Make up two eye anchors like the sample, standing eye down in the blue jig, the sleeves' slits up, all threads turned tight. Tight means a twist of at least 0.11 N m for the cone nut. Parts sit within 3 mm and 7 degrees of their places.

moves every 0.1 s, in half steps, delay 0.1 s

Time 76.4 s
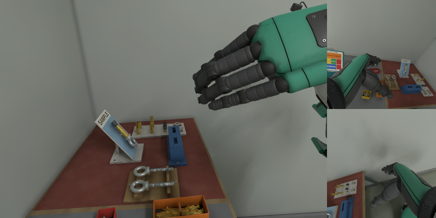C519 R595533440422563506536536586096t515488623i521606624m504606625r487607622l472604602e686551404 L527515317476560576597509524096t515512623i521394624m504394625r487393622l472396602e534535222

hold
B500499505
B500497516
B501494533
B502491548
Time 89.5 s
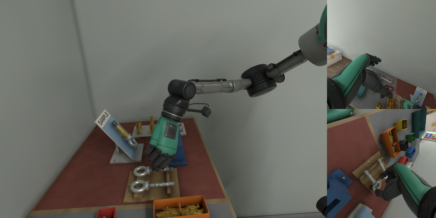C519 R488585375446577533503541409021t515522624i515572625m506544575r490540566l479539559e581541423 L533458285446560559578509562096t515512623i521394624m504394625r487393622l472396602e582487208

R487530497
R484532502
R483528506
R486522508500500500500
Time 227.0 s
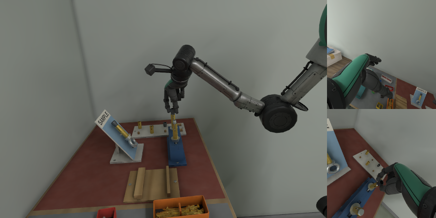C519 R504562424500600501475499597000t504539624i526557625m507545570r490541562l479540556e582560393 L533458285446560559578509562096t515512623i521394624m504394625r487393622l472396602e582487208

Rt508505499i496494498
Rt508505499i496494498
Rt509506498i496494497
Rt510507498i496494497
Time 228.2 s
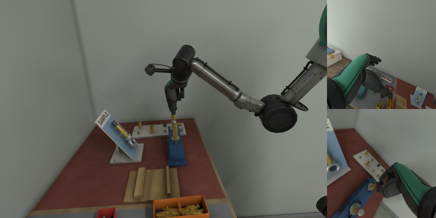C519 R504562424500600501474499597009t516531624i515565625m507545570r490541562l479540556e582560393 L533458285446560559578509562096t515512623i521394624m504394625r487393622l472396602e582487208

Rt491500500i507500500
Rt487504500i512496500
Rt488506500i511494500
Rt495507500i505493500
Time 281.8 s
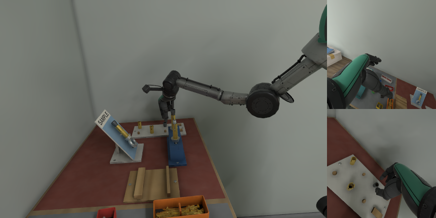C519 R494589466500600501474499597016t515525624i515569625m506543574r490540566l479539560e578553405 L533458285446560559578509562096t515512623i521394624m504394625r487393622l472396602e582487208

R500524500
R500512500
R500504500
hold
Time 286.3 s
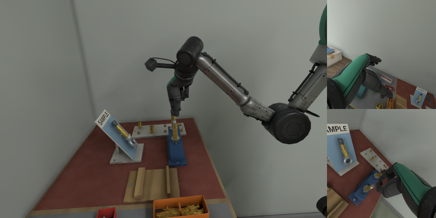C519 R506557406500600501475499597005t516532624i516560625m506545563r490543556l478542550e580561377 L533458285446560559578509562096t515512623i521394624m504394625r487393622l472396602e583487208

hold
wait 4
R500500500
R499500496
R497502495
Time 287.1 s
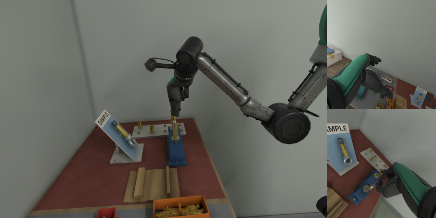C519 R506557405500600501475499597005t516532624i516560625m506545563r490543556l478542550e580561377 L533458285446560559578509562096t515512623i521394624m504394625r487393622l472396602e583487208

R496504491
R496506491
R497506490501500502500
R498506492
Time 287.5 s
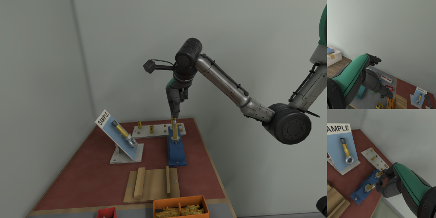C519 R505558404499600501475499597005t516532624i516560625m506545563r490543556l478542550e580561376 L533458285446560559578509562096t515512623i521394624m504394625r487393622l472396602e583487208

R498506494
R497506497
R499506498
R500504500
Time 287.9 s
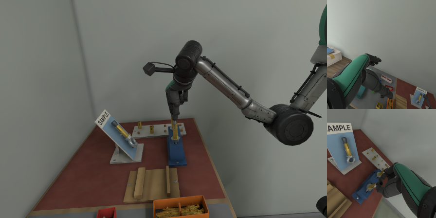C519 R505559403499600501475499597005t516532624i516560625m506545563r490543556l478542550e581561376 L533458285446560559578509562096t515512623i521394624m504394625r487393622l472396602e583487208

R500504500
R500504500
R500504500
R500504500
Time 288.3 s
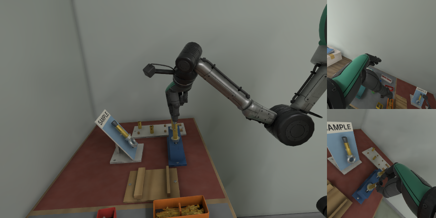C519 R504560403499600501475499597005t516532624i516560625m506545563r490543556l478542550e581562376 L533458285446560559578509562096t515512623i521394624m504394625r487393622l472396602e583487208

hold
hold
R500500500
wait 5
Rt501506498i501494498m500500501r500500501l500500501
Rt500497500i500503500m500500502r500499502
Rt499495500i501505500m500500503r500499502l500499502
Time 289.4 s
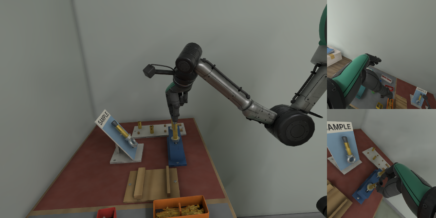C519 R504561403499600501475499597006t516532624i516561625m506545563r490543557l478542551e581562376 L533458285446560559578509562096t515512623i521394624m504394625r487393622l472396602e583487208

Rt495497500i504503500r500499502
Rt490501500i509499500m500500502r500500502l501499502
Rt488505500i511495500m500500502r500500502
Rt491507500i508494500
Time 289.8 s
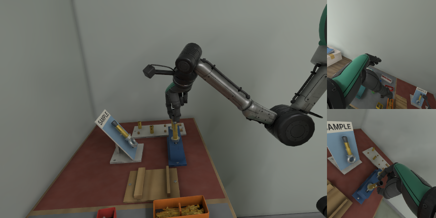C519 R504561403499600501475499597008t506531624i525562626m506545566r490542559l478541553e581562376 L533458285446560559578509562096t515512623i521394624m504394625r487393622l472396602e583487208

Rt498507500i502493500r500500501l500500501
Rt505509499i497491498m500500501r500500501
Rt508510499i494490497
Rt509506500i496493498r500500501
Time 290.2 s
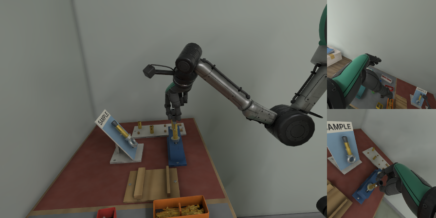C519 R504561403499600501475499597000t504538624i527555625m506545568r490542560l478541554e581562376 L533458285446560559578509562096t515512623i521394624m504394625r487393622l472396602e583487208

Rt508505499i496494498m500500501
Rt509505499l501500501
Rt509506498i495494497
Rt509507498
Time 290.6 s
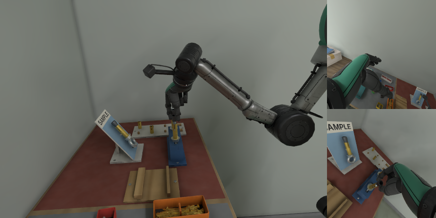C519 R504561403499600501475499597001t507535625i524557626m506545569r490542561l479541555e581562376 L533458285446560559578509562096t515512623i521394624m504394625r487393622l472396602e583487208

Rt510507497i495493496
Rt509508497i495492497
Rt509509497
Ri498491497
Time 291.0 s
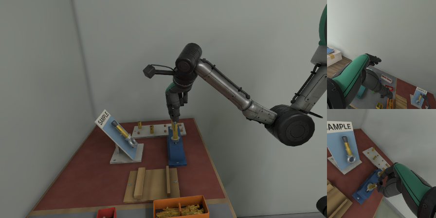C519 R504561403499600501475499597005t514533624i517560626m506545569r490542561l479541555e581562376 L533458285446560559578509562096t515512623i521394624m504394625r487393622l472396602e583487208

Rt503500500i498500500
Rt502497500i499503500
Rt501496500i499504500
Rt498497499i503503499
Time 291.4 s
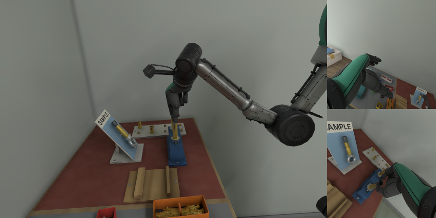C519 R504561403499600501475499597009t517530625i515563626m506545569r490542561l479541555e581562376 L533458285446560559578509562096t515512623i521394624m504394625r487393622l472396602e583487208

Rt492499500i508501500m500499501
Rt487504500i512497500
Rt487506500i511494500r500500501
Rt494508499i505493499
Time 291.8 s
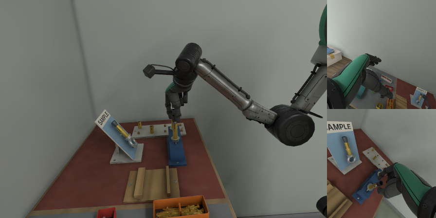C519 R504561403499600501475499597006t504531625i528561626m506544570r490542561l479541555e581562376 L533458285446560559578509562096t515512623i521394624m504394625r487393622l472396602e583487208

Rt502509499i499492499
Rt508510499i495490498
Rt508509499i495491498
Rt508505500i495494498
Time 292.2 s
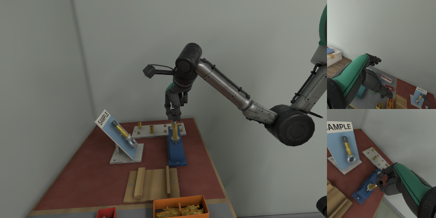C519 R504561403499600501475499597000t505538624i527555626m506544570r490542562l479541555e581562376 L533458285446560559578509562096t515512623i521394624m504394625r487393622l472396602e583487208

Rt509505499
Ri495494497
Rt510506498
Rt510507497i495493496
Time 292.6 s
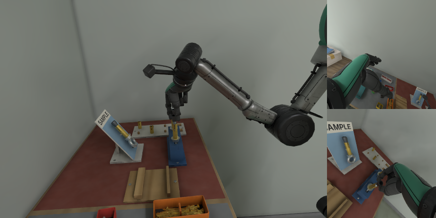C519 R504561403499600501475499597001t508535625i523558626m506544570r490542562l479541555e581562376 L533458285446560559578509562096t515512623i521394624m504394625r487393622l472396602e583487208

Rt510508497i496492497
Rt509509497i496492497
Rt508510497i497491497
hold
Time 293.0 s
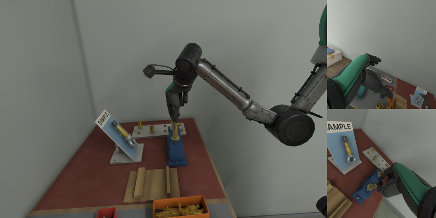C519 R504561403499600501475499597005t514532624i517560626m506544570r490542562l479541555e581562376 L533458285446560559578509562096t515512623i521394624m504394625r487393622l472396602e583487208

Rt503498500i499502500
Rt501496500i499505500
Rt500496500i501504500
Rt494498500i505502500
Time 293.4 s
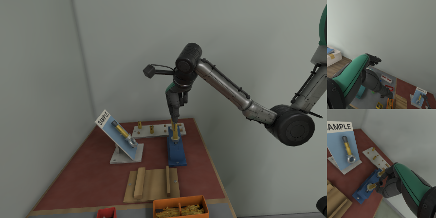C519 R504561403499600501475499597010t517529625i516563626m506544570r490542562l479541555e581562376 L533458285446560559578509562096t515512623i521394624m504394625r487393622l472396602e583487208

Rt489502500i511498500
Rt487506500i512495500
Rt491507499i508494499
Rt498508499i501493499
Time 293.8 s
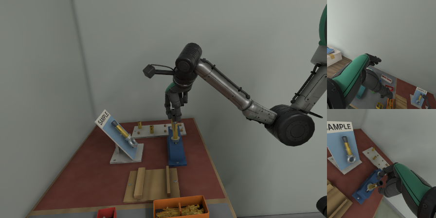C519 R504561403499600501475499597004t503533625i529559626m506544570r490542562l479541555e581562376 L533458285446560559578509562096t515512623i521394624m504394625r487393622l472396602e583487208

Rt505509499i496491498
Rt508510499i494490498
Rt509506499i496493498
hold
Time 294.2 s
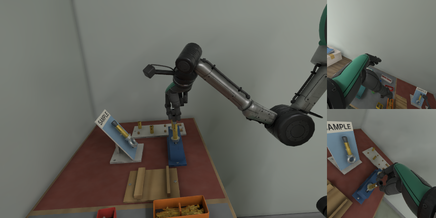C519 R504561403499600501475499597000t505538624i526555626m506544570r490542562l479541555e581562376 L533458285446560559578509562096t515512623i521394624m504394625r487393622l472396602e583487208

Rt509505499i496494497
Rt509506498i495494497
Rt510506498i495494497
Rt510507497i495493497
